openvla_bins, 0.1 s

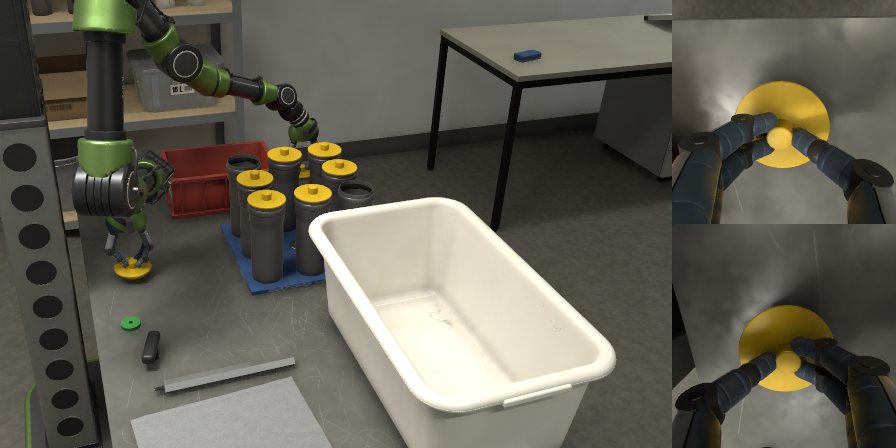R -485 87 1793, -4 86 50, 91 -18 38, 11, tips 0 -14 144, 12 14 146, -12 15 146. L -101 -176 2298, -4 86 50, 97 -9 23, 10, tips 0 13 144, 12 -14 146, -12 -14 146. Base. Camera 1038, 4 -86 -50

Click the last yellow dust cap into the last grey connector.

132 112 124 131 133 130 0 128 128 128 128 128 128 128 128 128 128 128 128 128 128 128 0 128 128 128 128 127 129 128 127 129 128 128 128
